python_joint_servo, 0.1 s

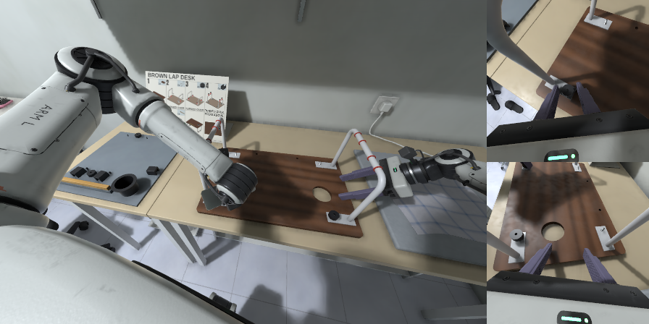R joints 80 33 -100 45 -41 67 -90, 609 -172 29, 3 67 -74, 100 -5 0, 80. L joints 102 29 -124 126 -114 87 150, 400 211 35, 32 38 -87, 76 -66 0, 45. Torso joints 270. Base. Head 22 45. Camera 145 31 503, 66 27 -70, 38 -93 0
right.servo_j([1.394, 0.568, -1.738, 0.793, -0.710, 1.176, -1.575])
right.gripper.move(0.080)
left.servo_j([1.788, 0.503, -2.156, 2.202, -1.987, 1.518, 2.610])
left.gripper.move(0.045)
torso.move(0.270)
base.move(0.000, 0.000, 0.000)
head.move(0.385, 0.778)

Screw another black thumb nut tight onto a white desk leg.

right.servo_j([1.386, 0.562, -1.744, 0.788, -0.716, 1.169, -1.577])
left.servo_j([1.806, 0.505, -2.135, 2.212, -1.958, 1.534, 2.611])
head.move(0.384, 0.778)
